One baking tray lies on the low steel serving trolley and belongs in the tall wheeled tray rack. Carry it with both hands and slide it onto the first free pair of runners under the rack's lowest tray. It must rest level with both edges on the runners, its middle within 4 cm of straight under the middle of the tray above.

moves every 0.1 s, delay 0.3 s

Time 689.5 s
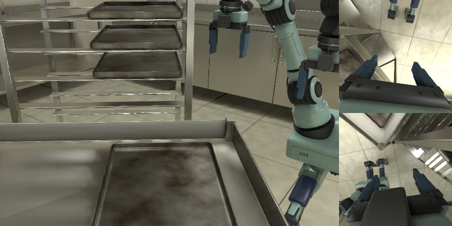C523 R544564510500600500420500559094e595535557 L593578444500600500580500441094e658547470

hold
R498502494499498500500 L498502495500507503500
R496505486498495501492 L495506486500517508494
R494509475497492501500 L491511476499530514500
R492512467496489501489 L488514468497539519493
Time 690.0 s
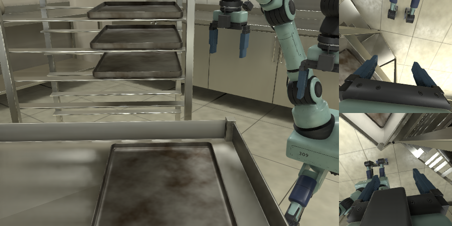C523 R544564510500600500420500559094e595535557 L593578444500600500580500441094e658547470

R491515462496488501500 L486515464494544522500
R490518460495487502488 L486515463491546524491
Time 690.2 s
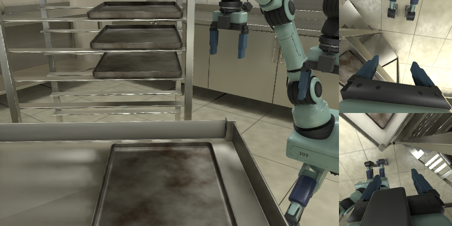C523 R543565508500600499418500557086e594535556 L593579442496600500574503433088e659547469

R490520460495487502500 L486514462487546525500
R490523460495487502488 L486514462484545525492
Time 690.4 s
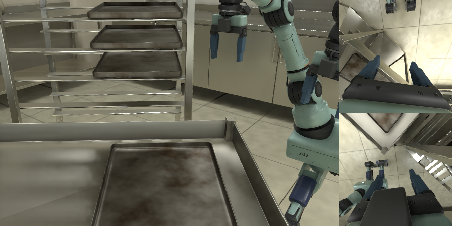C523 R541568501499600496414501550075e591537552 L590582435482598501551510415081e665546465

R490525460495487502500 L486514462481544525500
R490527460495487502490 L485514463479543525492
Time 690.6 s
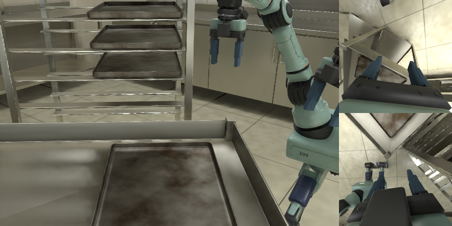C523 R540570496499600494411502546063e590537551 L588584431473596501533511406072e668546463

R490528461495487502500 L486513462476541526500
R490530461495487501493 L486513462474539526496
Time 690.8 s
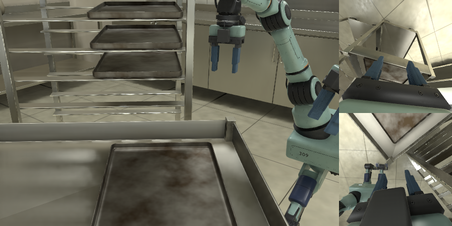C523 R539575488498600491407502537051e588539546 L586587423457590501501502400064e675546459

R490532461495487501500 L487513461471537526500
R490535460495487501500 L487513462468535526500
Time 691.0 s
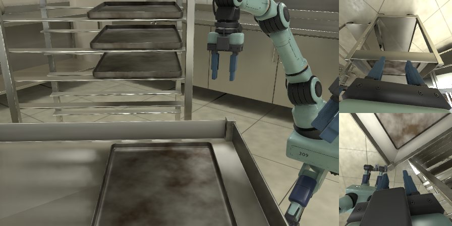C523 R537578483498599489405502532041e587540545 L584588419448586502484493402056e677546457

R490537460494487502500 L487513462466533526500
R490539460494487502500 L488511462464530527500
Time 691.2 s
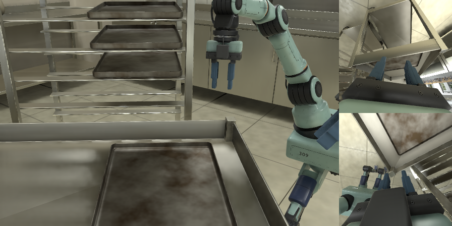C523 R536583477499599486403502525034e585542541 L582590412437578503466475409052e680548454

R490541461494487502500 L488512461462528526500
R490543461495487502497 L489511461460525526497
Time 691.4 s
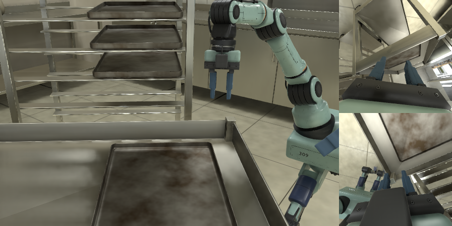C523 R534590469500598483401502516034e581546536 L579593405425566503452450428052e684553448

R491542463495488502500 L490511463461521525500
R492539466496489502500 L491509467464517522500
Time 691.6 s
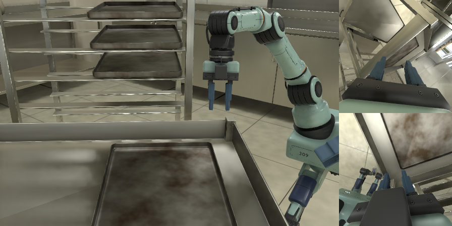C523 R533594464500598480401502511034e580547535 L578595400419558504450435443052e684555445

R494530475497492501500 L494507475472512517500
R497518485
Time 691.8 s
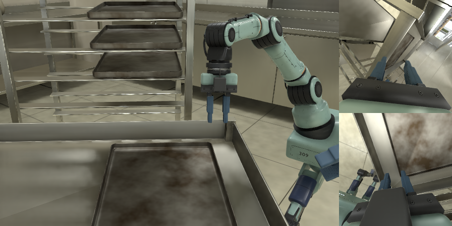C523 R531603457501597477400501502031e577552529 L576597393411545504456415472049e687566436

hold
hold
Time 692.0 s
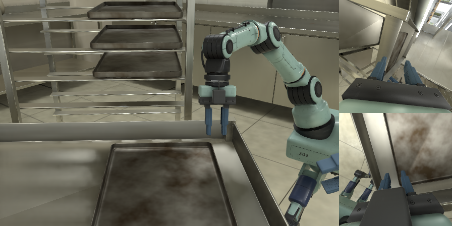C523 R530608453501597475400500497031e576554528 L575598389407538504462408487049e688570434

R500500500
hold
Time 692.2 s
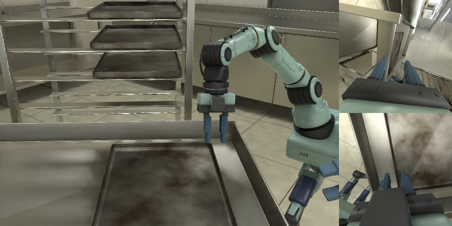C523 R530611450502597475400500495031e574557525 L574599387406533504467406497049e688576431

R500503499
R501513495 L500500500
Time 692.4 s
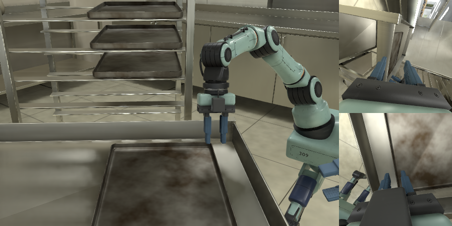C523 R530611450502597475400500494031e574557525 L574599386406532504467405498049e689576431

R503524490
R503530489
R502529490
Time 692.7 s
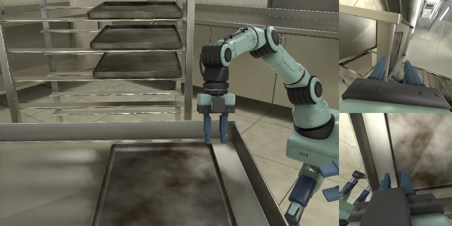C523 R530611450502597474400500494031e574557525 L574599387406532504467405498049e689576431

R501525493
R500521494
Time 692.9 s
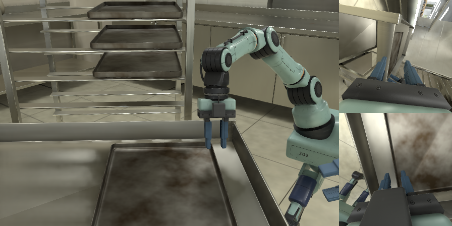C523 R530615448502597475400500494031e574558524 L574599386406533504467405498049e688576431

R500515496
hold
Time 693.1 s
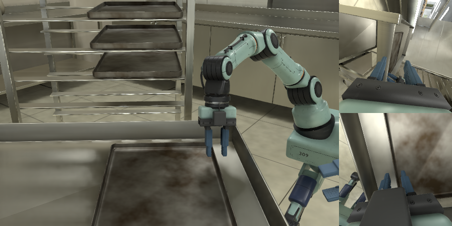C523 R531620447502597475400500494031e573559523 L574599386406533504467405498049e688576431

hold
R500500500499500500469
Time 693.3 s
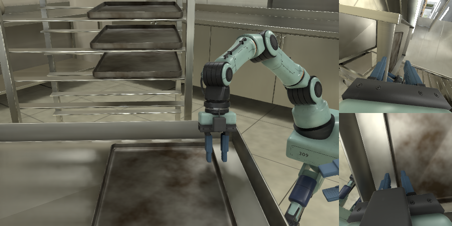C523 R531624446502597475400500494031e573560522 L574599386406533504467406498049e688576431

hold
hold
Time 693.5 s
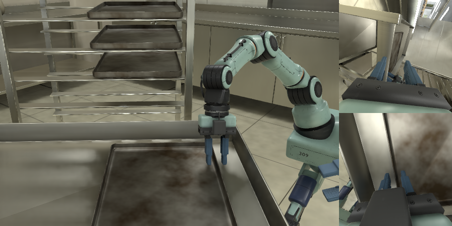C523 R531624446502597475400500495031e573561522 L574599386406533504467405498049e688576431

hold
R500497500500500499500
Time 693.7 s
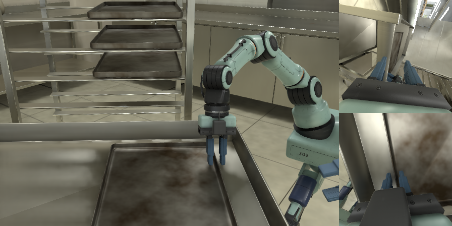C523 R531624446502597474400500494002e573560522 L574599386406533504467405498049e688576431

R501487500500500495500
R504474501500500490500 L500499500
R509462502501500486500 L500499501
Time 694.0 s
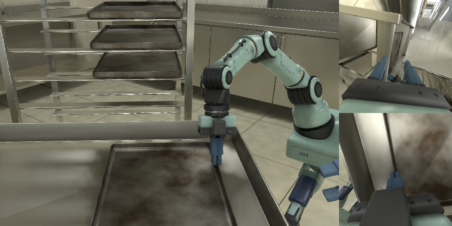C523 R531624446502597474400500494002e573560522 L574599386406533504467405498049e688576431

R516457503500500484500
R525456505500500484500 L500499502
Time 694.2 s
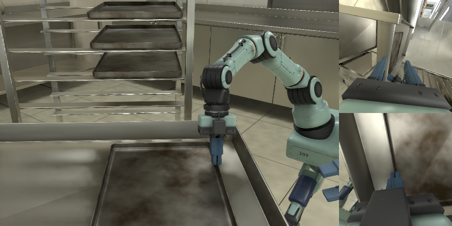C523 R531623446504597474400503494002e572562521 L574599386406533504467406498049e688576431

R534459507500499485500
R542466508500499487500 L500498501
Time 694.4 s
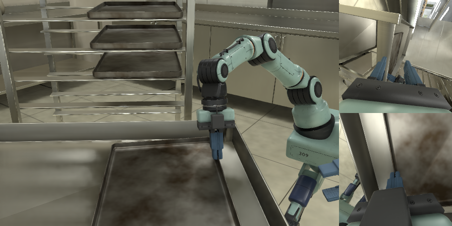C523 R532618446510596475401509495002e572563520 L574599386406533504467406498049e688576431

R547474509500499490500
R551482510500500493500
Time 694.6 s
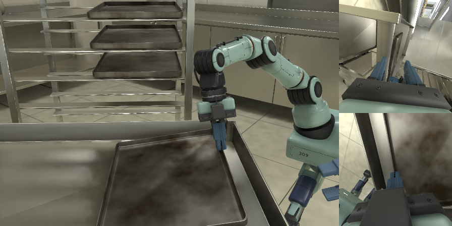C523 R536610447520595475402520495002e572564519 L574599387406533504467406498049e689576431

R551488510500500495500 L501499501
R549492510
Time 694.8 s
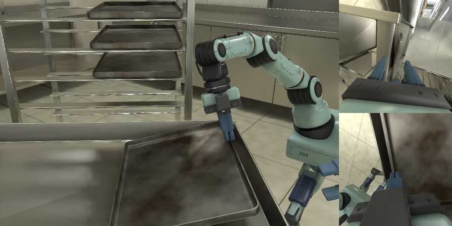C523 R543605448527593476404527495002e573560522 L574598387406533504467406498049e689576431

R542495508
R529497505
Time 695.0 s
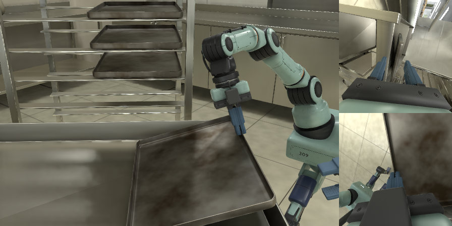C523 R551602450531592476405531495002e576554527 L574598387406533504467406498049e689576431

hold
hold
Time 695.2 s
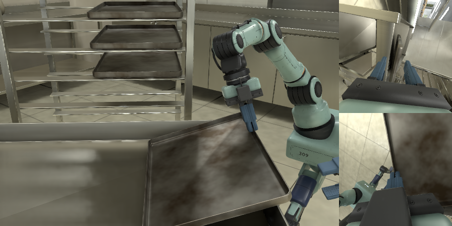C523 R557601451532592475405532496002e578551529 L574598387406533504467406498049e689576431

hold
R500499501500499500500
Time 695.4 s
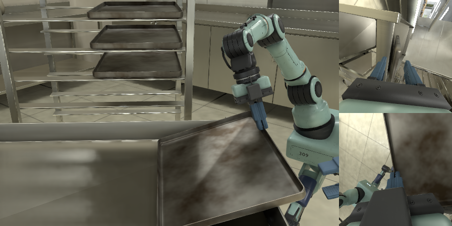C523 R563601452532591476405532496002e580548532 L574598387406533504467405498049e689576431

hold
hold
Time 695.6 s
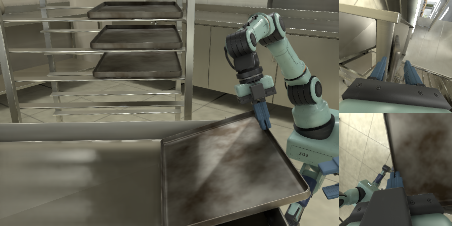C523 R564600453532591476405532495002e580548533 L574598387406533504467405498049e689576431

L492502500
L481506499
L468510499
L461513500
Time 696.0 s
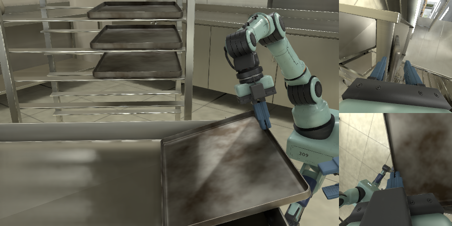C523 R564600453533591476405532495002e580547533 L574598387406533504467405498049e689576431

L459514501
L460513502500499501500
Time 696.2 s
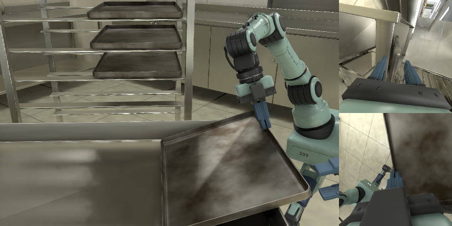C523 R564600453532591476405532495002e580548533 L571599387406533504467406498049e687577431

L469510502
L481506502
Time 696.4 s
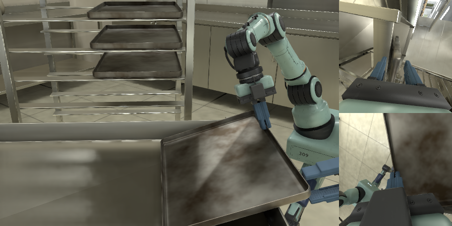C523 R564600453532591476405532495002e580547533 L563602387406533504467406498049e677581431

hold
L498501500500500500460
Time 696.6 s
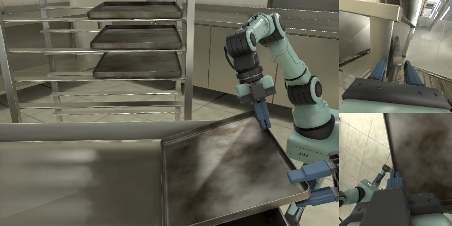C523 R564600453533591476405532495002e580547533 L557604387405532504468405498049e671585432

L500501499500500500460
L500501500500500500460
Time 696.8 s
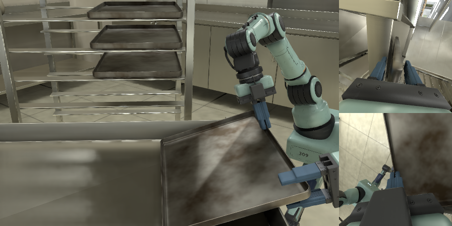C523 R564600453533591476405532495002e580548533 L555604387405532504468405498049e669586432

L500500500500500500476
hold
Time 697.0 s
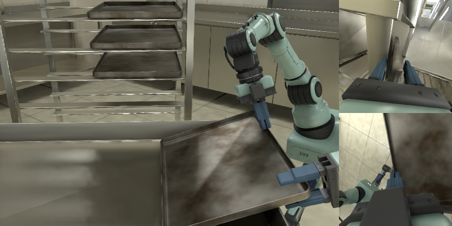C523 R564600453533591476405532495002e580548533 L555604387405532504468405498031e669586432

R504497500500499503500 L504497500500500503500
R510495501500499508500 L509493500499500509500
R521492502499499515500 L520487502499500516500e542514482
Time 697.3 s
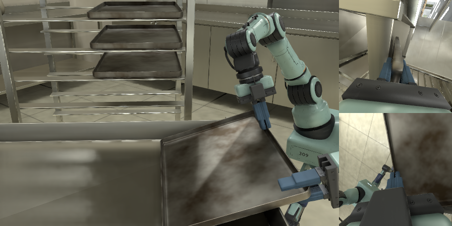C523 R564601453532591476405532495002e580548533 L555604387405532504468405498024e669586432

R533490504498499521500 L531481504499500522500e558529476
R545490509498499523500 L543480509499500523500e571541476
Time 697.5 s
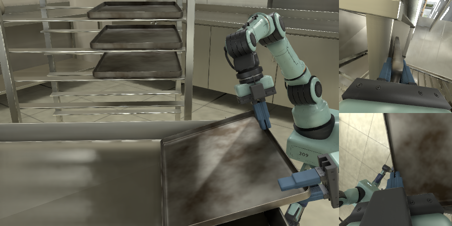C523 R564601453532592476405531495002e581547533 L556604387405532504468405498024e671586431

R554490514498499522500 L553480514498500523500e577549481
R558492523498498517500 L559483523498499518500e577547488
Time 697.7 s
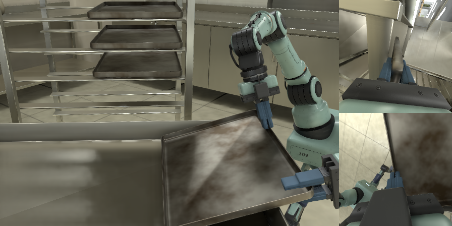C523 R566600453526593476404526495002e583545535 L557603387404526504473404498024e674586430

R557495533 L560488533499499512500e576537497
R551497544 L554492544e570524504
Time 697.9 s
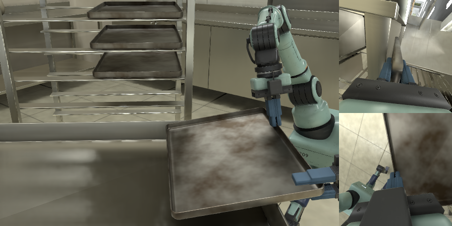C523 R572599454514596476401514495002e587541539 L563601388401515503485401498024e685592426

R543498554 L544496554e559512508
R532498562499499501500 L533497562e546505509
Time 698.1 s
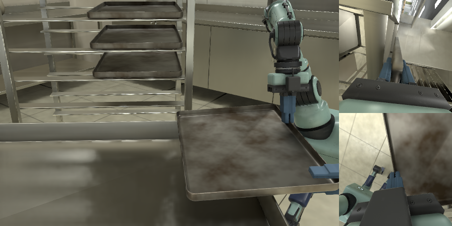C523 R584597458502597476400501495002e594536548 L575598393400502502498400499024e704601424

R521498567 L522497568500503503500
R511499569 L513498571500504502500
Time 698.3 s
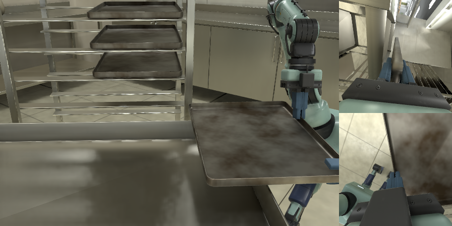C523 R590597463501597475400499494002e596535552 L581597397400501501499400500024e710602424

R504499571 L505499573500507502500
R499499571 L500500574500509502500
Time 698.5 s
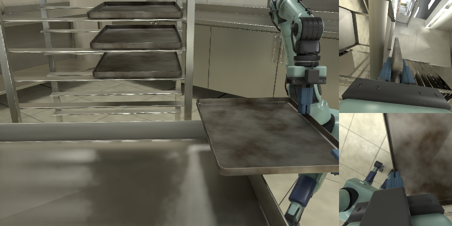C523 R597597475501597474400499494002e603533567 L588597409400500500500400500024e721601427

R497499571 L498500575500511502500
R496499571 L497500575500512502500
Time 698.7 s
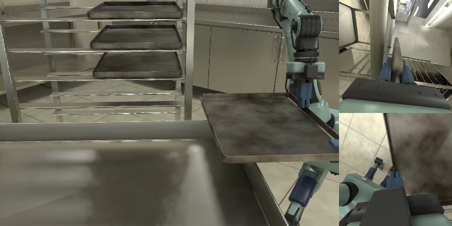C523 R598597483501597474400499494002e606533573 L590596418400500501500400500024e723599428

R496499571 L497500576500513502500
R497499571 L498500576500515502500
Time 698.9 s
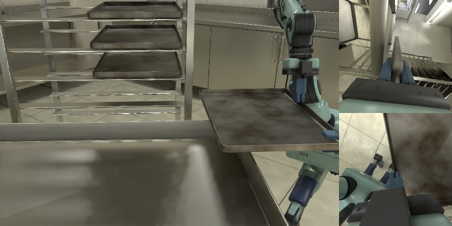C523 R598597495501596474400499493002e611535584 L590596429400500504500400501024e724595429

R497500570 L498500576500516501500e478503494
R497500570 L498501576500516501500e473505493
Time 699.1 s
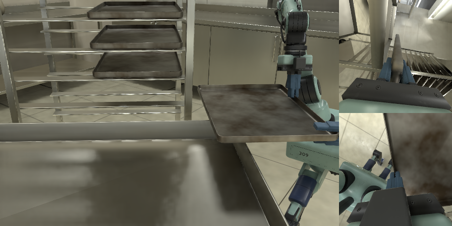C523 R597597509501596474400499493002e618541599 L589596444401500510500400501023e721591429

R496501570 L498501576500516502500e468504493
R498501570 L497502576500518502500e462506493
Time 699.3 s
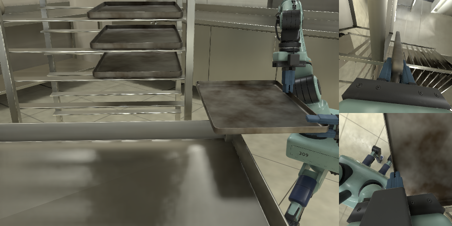C523 R597597520501597474400499493002e623547608 L588596456401500517500400500024e718589429

R500502568500502501500 L496502576500521502500
R506503564500505500500 L496503573500523502500
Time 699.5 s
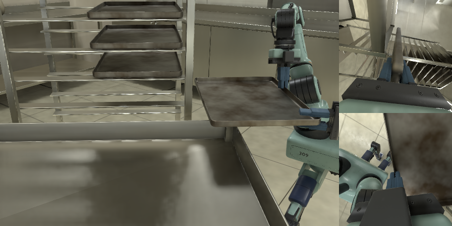C523 R596597531501597474400499494002e628554615 L588597468403500524500400501024e713587428

R512503559500508500500 L496503569500526502500
R520503557500510500500 L499503567500526502500
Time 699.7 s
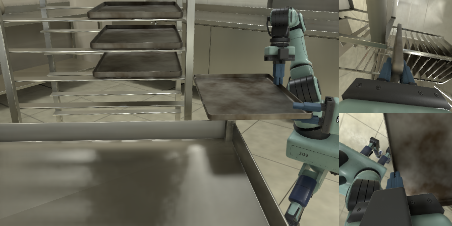C523 R595597543501597474400499494002e633562621 L587597480405500532500400500024e707587427

R525502557501512501500e561540502 L502503568501525501500
R526502556501510501500e579522480 L506503565501520501500
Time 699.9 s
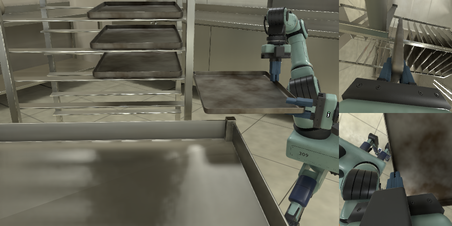C523 R596598553500596474400499497002e639570625 L586598492410500543500400501024e700588426

R521501551501507500500e589495454 L507502559501514502500
R515500540e575482448 L507501545501509502500
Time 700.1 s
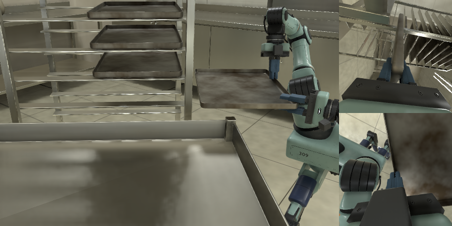C523 R598598560499596474400499502002e643573627 L585598499414500552500400501024e696590425

R509499524501502501500e547483459 L505500527
Re521491479
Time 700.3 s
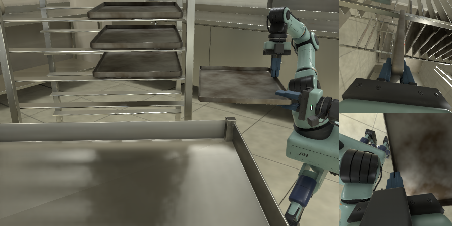C523 R603599571497596474400499510002e662578623 L586599512422500562500400501024e686591426

hold
R499499501
